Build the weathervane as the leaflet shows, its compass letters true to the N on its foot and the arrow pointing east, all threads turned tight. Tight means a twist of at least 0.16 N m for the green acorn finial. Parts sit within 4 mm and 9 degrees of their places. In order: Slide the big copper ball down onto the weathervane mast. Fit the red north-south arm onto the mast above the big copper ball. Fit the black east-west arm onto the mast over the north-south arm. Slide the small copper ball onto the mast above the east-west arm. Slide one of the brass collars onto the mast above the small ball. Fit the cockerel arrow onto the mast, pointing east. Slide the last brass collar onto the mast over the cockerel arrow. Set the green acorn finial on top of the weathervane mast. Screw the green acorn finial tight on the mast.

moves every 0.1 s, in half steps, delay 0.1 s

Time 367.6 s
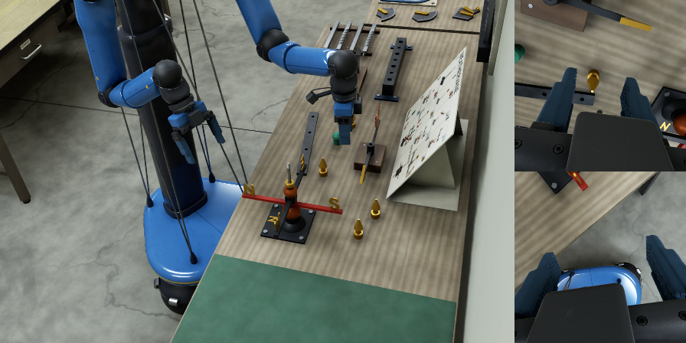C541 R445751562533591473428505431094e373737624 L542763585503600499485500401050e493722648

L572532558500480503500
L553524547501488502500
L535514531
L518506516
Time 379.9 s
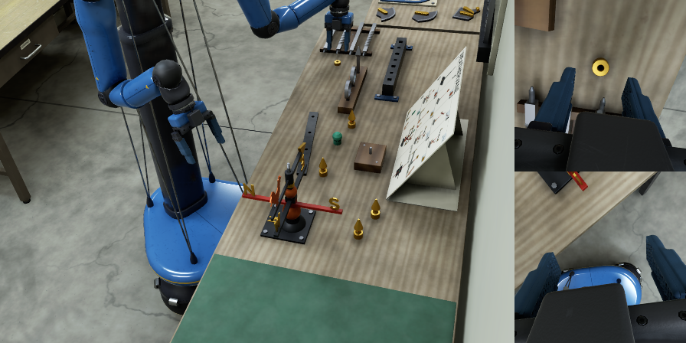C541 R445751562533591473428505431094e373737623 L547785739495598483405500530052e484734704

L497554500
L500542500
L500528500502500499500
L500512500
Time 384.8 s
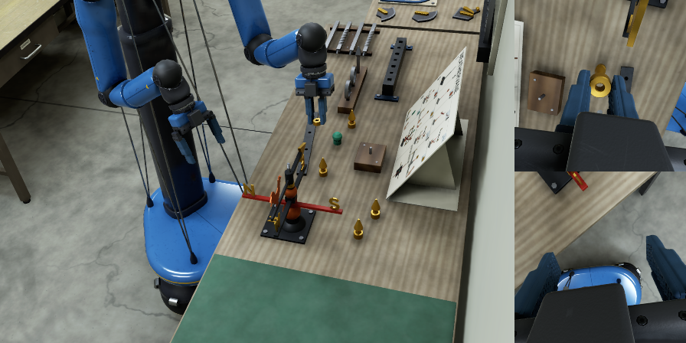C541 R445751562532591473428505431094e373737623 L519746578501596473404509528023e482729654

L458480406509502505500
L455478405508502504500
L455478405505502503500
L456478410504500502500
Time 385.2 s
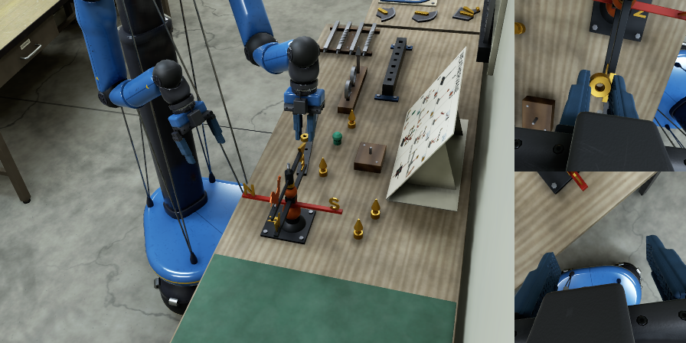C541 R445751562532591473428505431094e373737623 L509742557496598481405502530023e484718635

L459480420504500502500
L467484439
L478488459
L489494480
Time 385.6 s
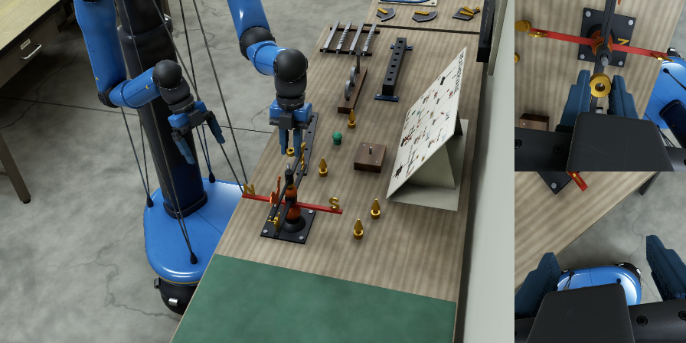C541 R445751562532591473428505431094e373737623 L501738540495599484405500530023e482705622

L499496496
hold
hold
L500512500
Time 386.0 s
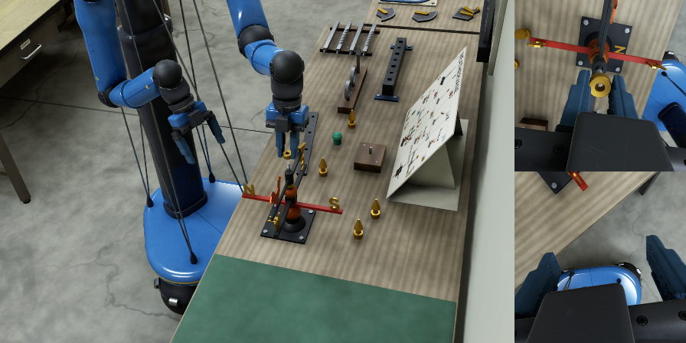C541 R445751562532591473428505431094e373737623 L499737537495598484405500530023e481704620

L500524500
L500528500
L500526500
L498528501
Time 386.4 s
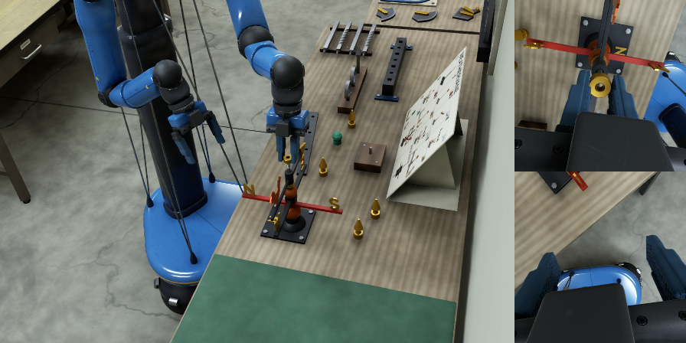C541 R445751562533591473428505431094e373737623 L499741537495598484405500530023e481705621

L498530501
L500530500
L500524500
L501512502
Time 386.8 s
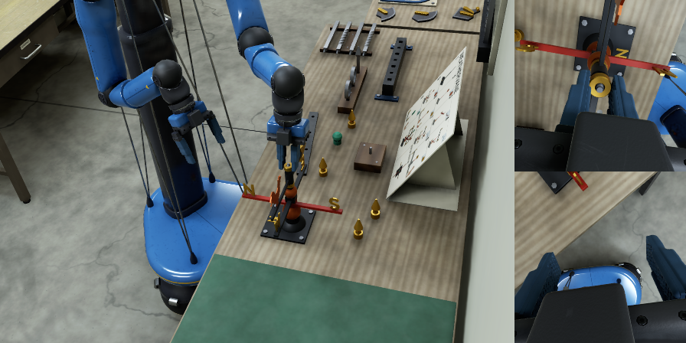C541 R445751562533591473428505431094e373737623 L499747537495599484405500531023e481706622

hold
hold
L500500500500500500520
hold
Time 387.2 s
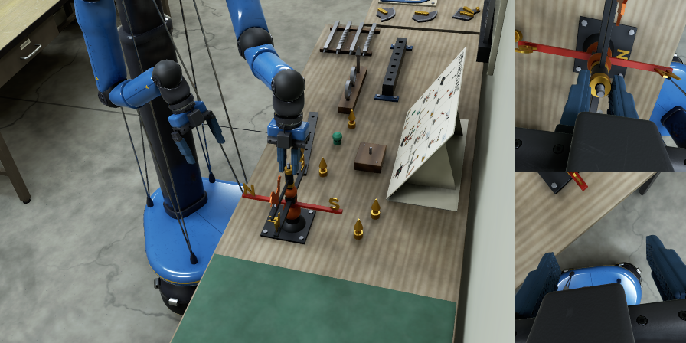C541 R445751562533591473428505431094e373737623 L499749537495598483405500531023e481706622

hold
hold
hold
hold
L503468508500494500500
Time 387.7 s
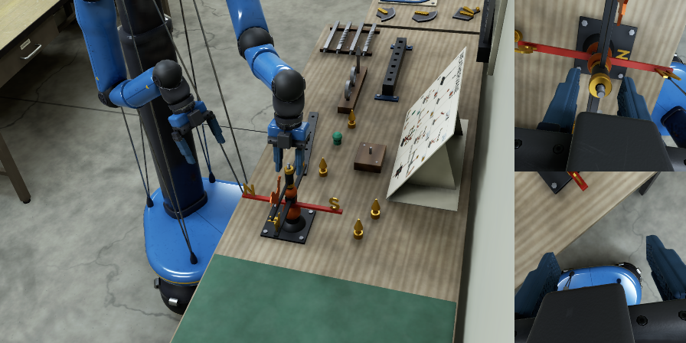C541 R445751562533591473428505431094e373737623 L499749537495598484405500531043e481706622

L514438517502486499500
L541432532502474499500
L566444547502464499500
L580472569502454499500
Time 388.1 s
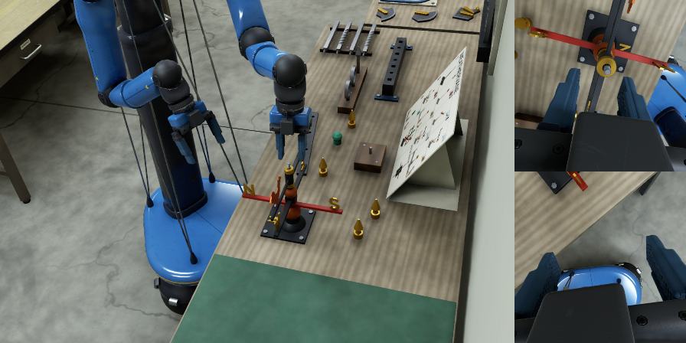C541 R445751562533591473428505431094e373737623 L503739540497599483402500520043e482706623

L583502582502448499500
L575528591503444500500
L563544595501440502513
L548554599502438503500
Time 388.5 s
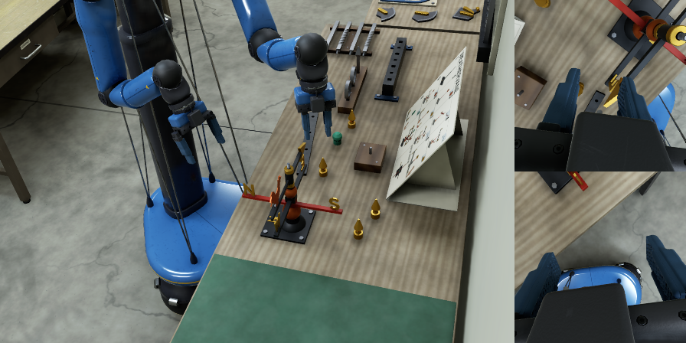C541 R445751562533591473428505431094e373737623 L521738557504599485402501482043e488714632

L537558601505438503500
L530562602507438505500
L523564602505438506500
L518566603505440506500
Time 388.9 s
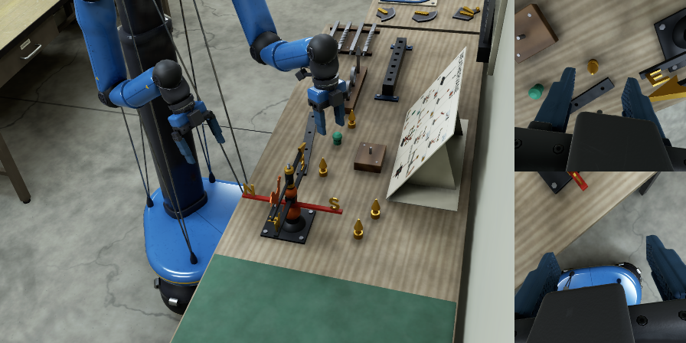C541 R445751562533591473428505431094e373737623 L530751580507599490421499439056e487724648

L515568603506442508500
L513568602507444509500
L511568601506448508500
L514566594505454506500
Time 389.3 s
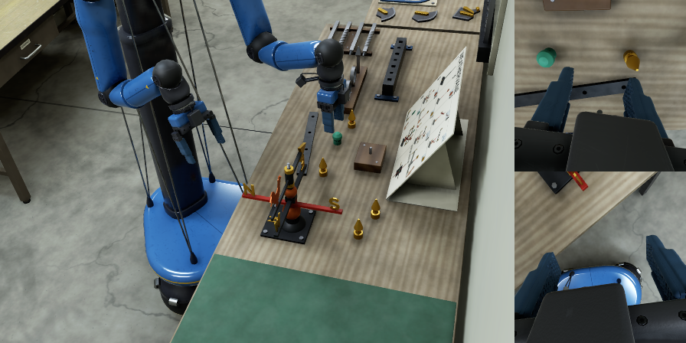C541 R445751562533591473428505431094e373737623 L533766602504600497456499410056e483732663

L516560584504462505500
L514546563502474503500
L512530541501484502500
L508514519
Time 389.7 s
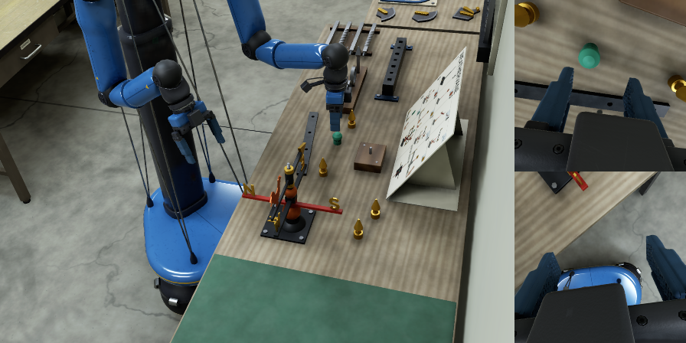C541 R445751562533591473428505431094e373737623 L536778621500600500484500401056e478735673

hold
hold
hold
L498522501500500500494
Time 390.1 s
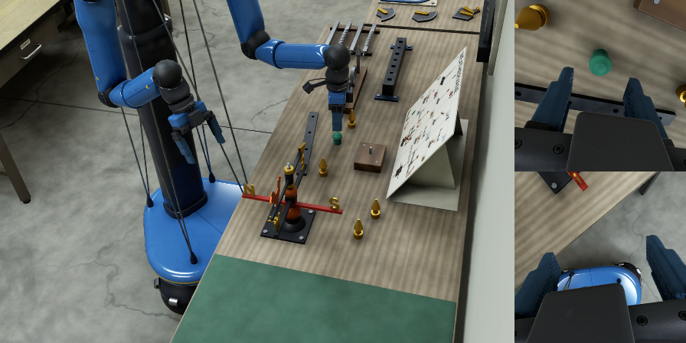C541 R445751562533591473428505431094e373737623 L537780623500600500486500401056e478735675

L497546500
L497556500
L500552500
L498540501
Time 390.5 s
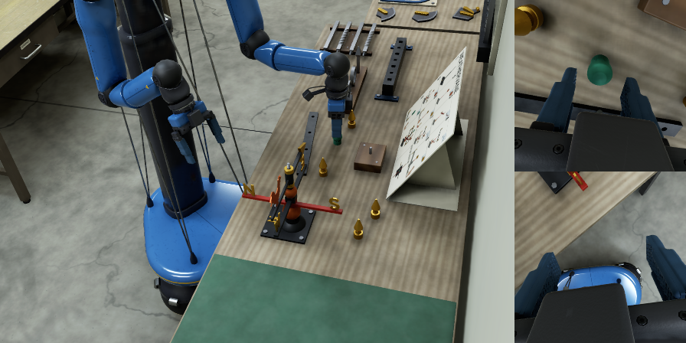C541 R445751562533591473428505431094e373737623 L537788623500600500487500401050e477736675

L498528501
L500514500
hold
hold
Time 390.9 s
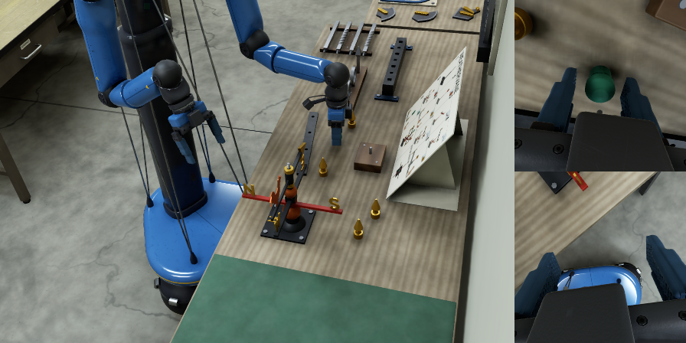C541 R445751562533591473428505431094e373737623 L537795623500600500486500401050e476736675

L500498500500500500460
L500498500500500500460
L500498500500500500460
hold
L500500500500500500460
L500500500500500500470
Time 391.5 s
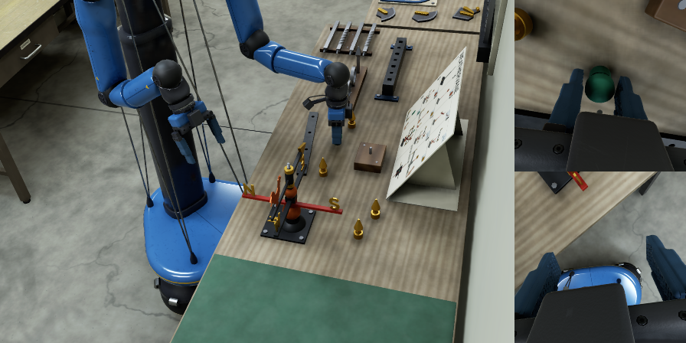C541 R445751562533591473428505431094e373737623 L537795623500600500487500401030e476736675

hold
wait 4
L501470494500492500500
L503436488500484500500
L505416465499476498500
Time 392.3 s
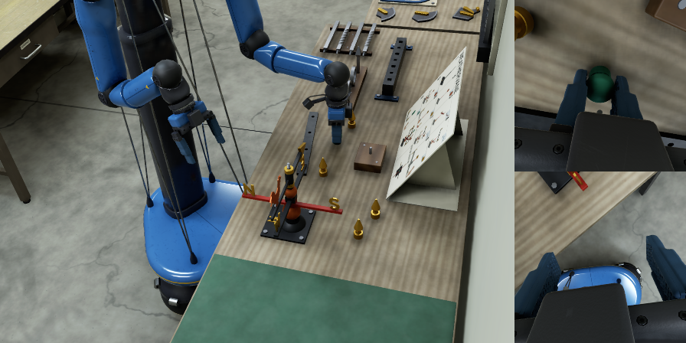C541 R445751562532591473428505431094e373737623 L537793623500600500489500401029e477736675

L505414445499468498500
L504424428497462500500
L502438422496460498500
L496448421496462498500
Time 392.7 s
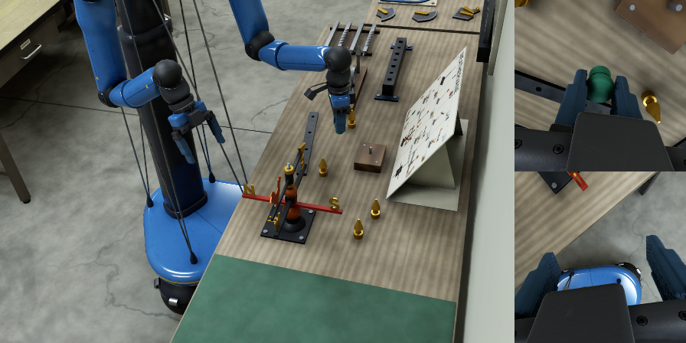C541 R445751562533591473428505431094e373737623 L538775612501600499512499401029e482733668

L493454424496462498500
L490458426496462501500
L487460429496462501500
L482462430496460501500
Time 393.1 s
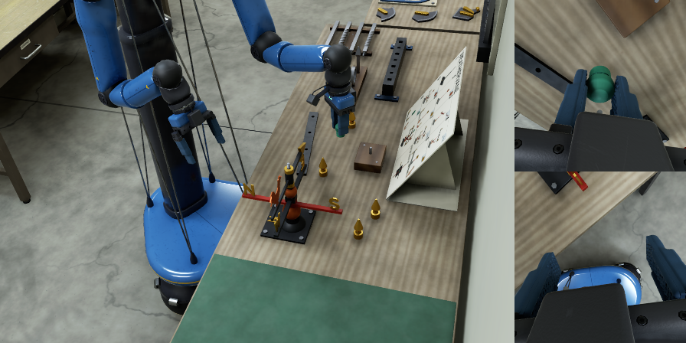C541 R445751562532591473428505431094e373737623 L537765595503600497540496409029e487728657

L478464431496460501500
L476464432497462502500
L473462434497462502500
L469462435498462501500
